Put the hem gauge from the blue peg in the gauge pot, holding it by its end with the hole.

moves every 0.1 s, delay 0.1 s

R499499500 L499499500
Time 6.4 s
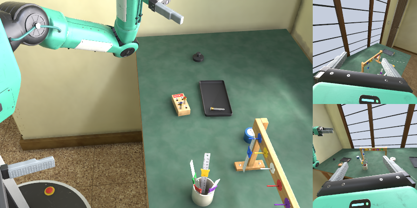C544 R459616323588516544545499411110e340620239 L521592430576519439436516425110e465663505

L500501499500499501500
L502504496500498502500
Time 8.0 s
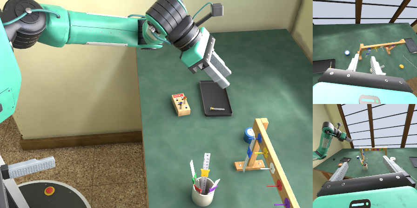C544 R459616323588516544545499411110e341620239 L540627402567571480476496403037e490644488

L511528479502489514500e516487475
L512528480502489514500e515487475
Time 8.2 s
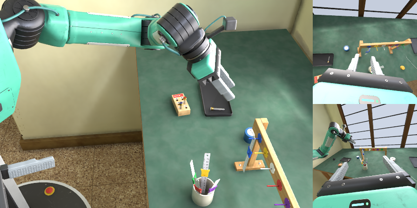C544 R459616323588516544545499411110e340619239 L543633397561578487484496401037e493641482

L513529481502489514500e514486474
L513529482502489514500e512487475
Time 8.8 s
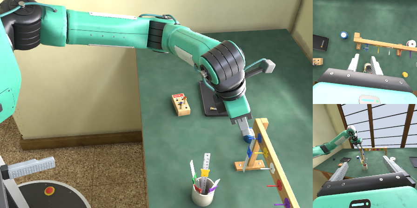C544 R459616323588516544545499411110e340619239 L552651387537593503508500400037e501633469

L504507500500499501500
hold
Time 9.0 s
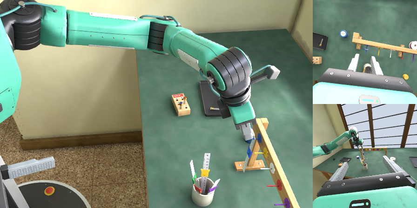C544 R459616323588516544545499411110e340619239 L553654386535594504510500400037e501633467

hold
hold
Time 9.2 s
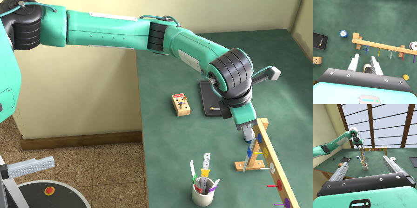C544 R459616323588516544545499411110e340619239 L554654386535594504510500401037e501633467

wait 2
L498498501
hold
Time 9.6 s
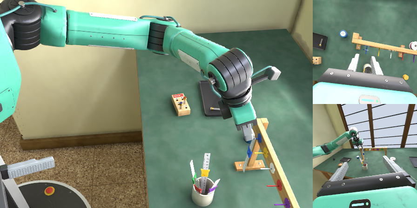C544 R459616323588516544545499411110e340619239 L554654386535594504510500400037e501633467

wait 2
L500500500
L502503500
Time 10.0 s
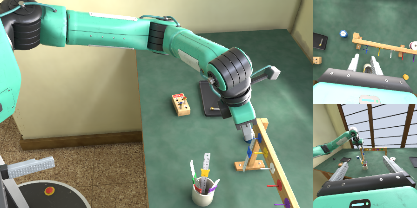C544 R459616323588516545545499411110e340619239 L554654386535594504510500400037e501633467

L504508500500501500500
L506512500
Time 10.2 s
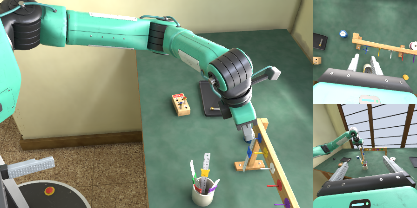C544 R459616323588516545545499411110e340619239 L554655386535594504510500401037e501633467

L508514500
L508515500
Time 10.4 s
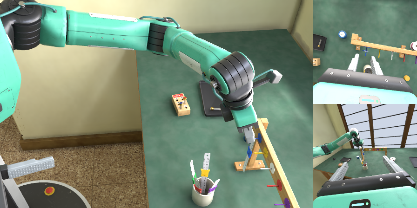C544 R459616323588516545545499411110e340619239 L556657386535594503509500400037e501634467

L507515500
L506513501
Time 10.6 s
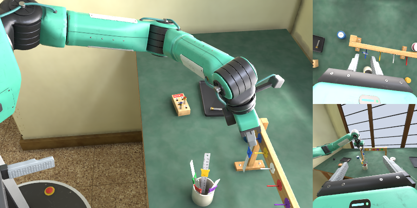C544 R459616323588516544545499411110e340619239 L557661386534594503509500400037e501635466

L504509501
L503506501
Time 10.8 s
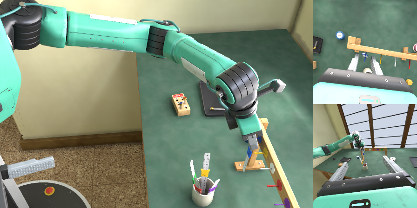C544 R459616323588516544545499411110e340619239 L559664386534594503509500400037e501636466

hold
hold
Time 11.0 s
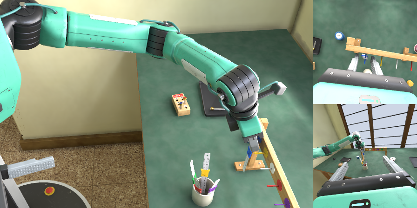C544 R459616323588516545545499411110e340619239 L560665386535594503509500400037e500637466

hold
L499499500500500500496
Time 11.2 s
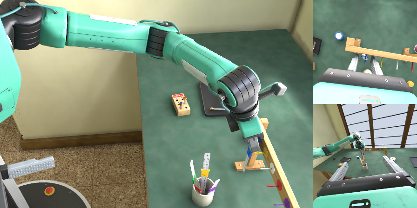C544 R459616323588516545545499411110e340619239 L560666386535594503509500400037e500637466

hold
L499499500500500500496
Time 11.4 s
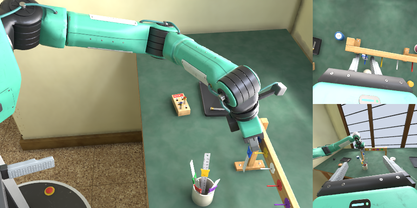C544 R459616323588516545545499411110e340619239 L560666386534594503509500400033e500637466

hold
L499498501500500500496
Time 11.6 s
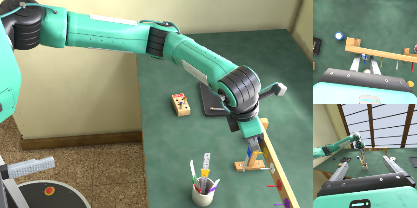C544 R459616323588516544545499411110e340619239 L560666386534594503509500400029e500637466

hold
L499499501500500500496
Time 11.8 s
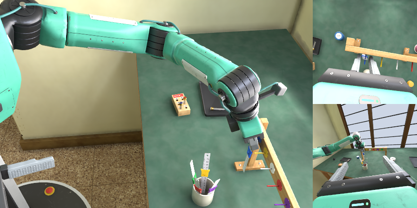C544 R459616323588516544545499411110e340619239 L560666386534594503509500400025e500637466

hold
L498499500500500500496
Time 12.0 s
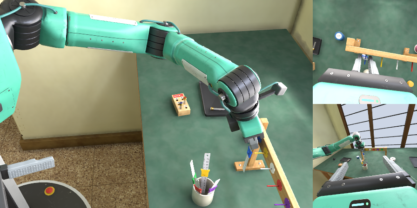C544 R459616323588516544545499411110e340619239 L560666386534594503509500400021e500637466

hold
L499499500500500500496
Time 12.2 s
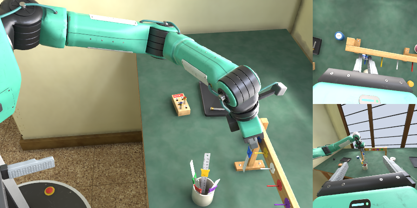C544 R459616323588516544545499411110e340619239 L560666386534594503509500400017e500637466

hold
L499499501500500499496
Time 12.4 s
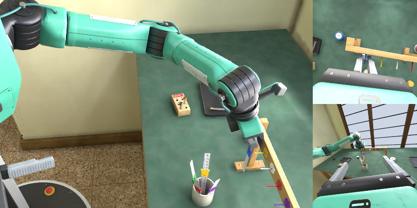C544 R459616323588516544545499411110e340619239 L560666386534594504509500400015e500637466

hold
hold
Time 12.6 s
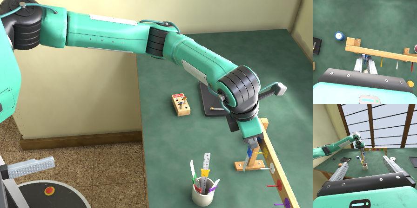C544 R459616323588516545545499411110e340619239 L560666386535594503509500400015e500637466

hold
L495498500
L491498500
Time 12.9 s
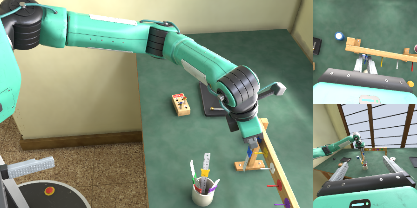C544 R459616323588516545545499411110e340619239 L560666386535594503509500400015e500637466

L489497499
L487497499
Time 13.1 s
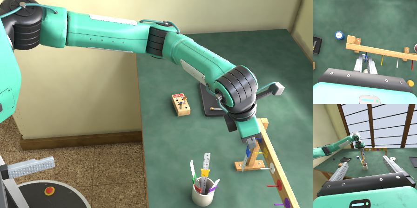C544 R459616323588516545545499411110e340619239 L558665386535594503509500400015e500637467

L486496499
L484493498
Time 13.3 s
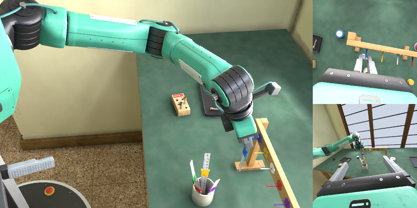C544 R459616323588516545545499411110e340619239 L556665386535594504509500400015e500637467

L482487497
L479480495500499501500
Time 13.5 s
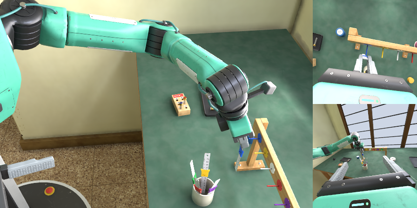C544 R459616323588516545545499411110e340619239 L553664386535594503509500400015e500637468

L477470492500498501500e506486493
L476461488500497500500e509472493
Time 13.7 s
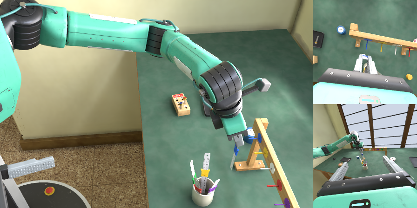C544 R459616323588516545545499411110e340619239 L549660385535594504510500400015e500636467

L476457485500496500500e511460489
L475457483500496500500e510457487
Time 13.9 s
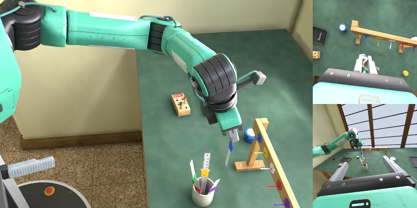C544 R459616323588516545545499411110e340620239 L544653382535594504512500401015e502631466

L475464481500497501500e508459486
L477473481500498501500e506464484
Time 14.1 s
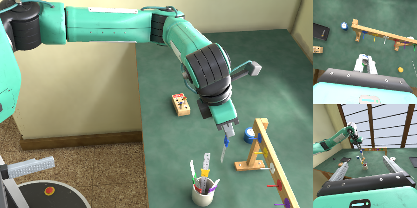C544 R459616323588516544545499411110e340619239 L539644379535594505515500401015e504621464

L483484485499498500500e503478489
L488492491499499500500e502488491
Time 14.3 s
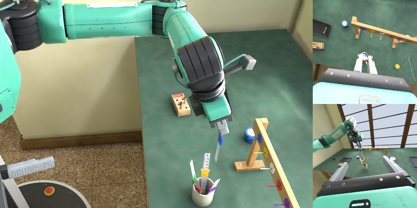C544 R459616323588516545545499411110e340620239 L534638375534594506516501401015e505613461

L493498496e501494494
Le501499497
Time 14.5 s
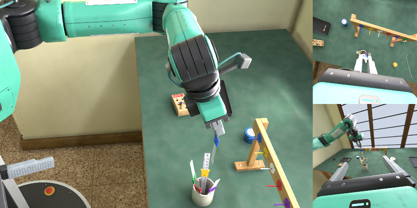C544 R459616323588516545545499411110e340619239 L531636372534594506517500402015e506610459

hold
hold
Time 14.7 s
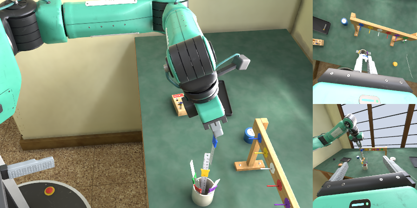C544 R459616323588516545545499411110e340620239 L531636372534594506517500401015e506610459

L500502501
L500508501e501498502
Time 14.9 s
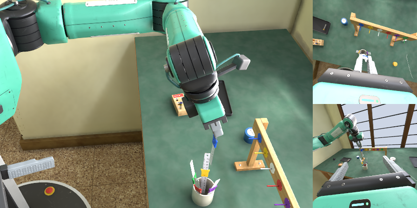C544 R459616323588516545545499411110e340620239 L531636372534594506517500401015e506610459

L501516502e500497504
L502524502e500501505
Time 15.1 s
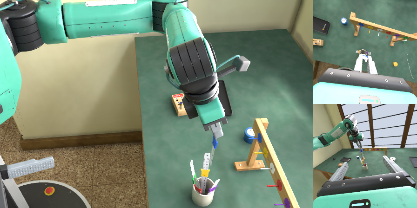C544 R459616323588516544545499411110e340620239 L531638372534594506517500402015e506610459

L503533502500500501500
L504539502499500501500
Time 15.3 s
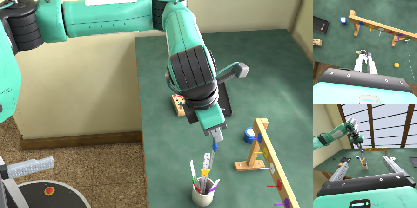C544 R459616323588516545545499411110e340620239 L532643372534594506517500402015e506609461

L504542503499500501500
L504541503
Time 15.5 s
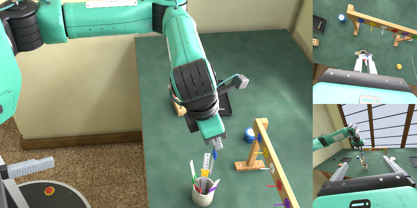C544 R459616323588516545545499411110e340620239 L533651373533594506517500402015e505613462

L503535502
L502530501499500501500
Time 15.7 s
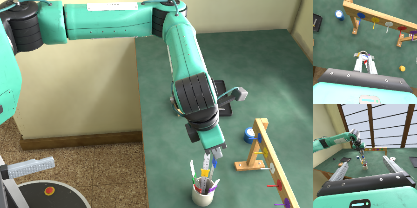C544 R459616323588516544545499411110e340620239 L534660373532594505517500402015e505617463

L502524501
L502520502
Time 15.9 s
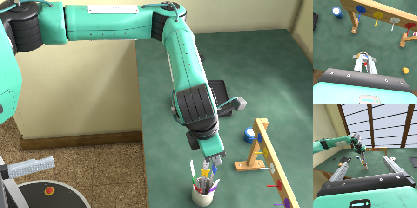C544 R459616323588516545545499411110e340620239 L534667373532595505517499402015e505620463

L501514501
L499509501
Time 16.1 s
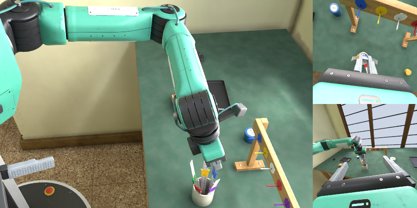C544 R459616323588516545545499411110e340620239 L535672373531595505517499402015e504622464

L499504500
hold
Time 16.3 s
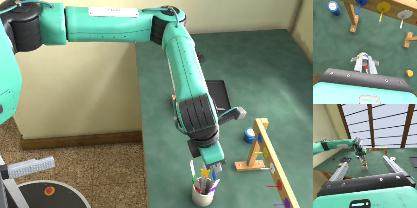C544 R459616323588516545545499411110e340620239 L535674374531595505517499402015e504623464

hold
hold
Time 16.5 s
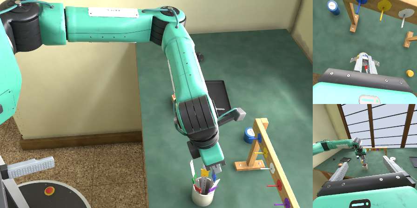C544 R459616323588516545545499411110e340620239 L535675373531595505517499402015e504623464

L500501501
L500504500500499500500
L501505500
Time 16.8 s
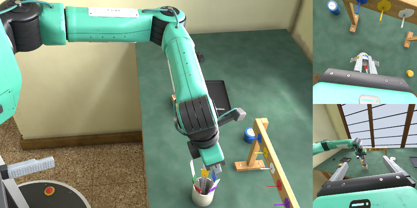C544 R459616323588516545545499411110e340620239 L535675373531595505517499401015e504623464

L501504500
hold
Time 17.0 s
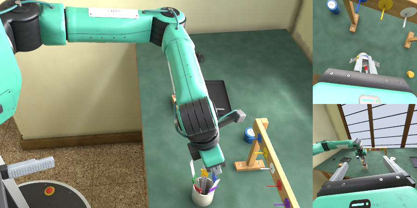C544 R459616323588516544545499411110e340620239 L536676373531595505518499402015e504624463

L499501501500500500519
hold
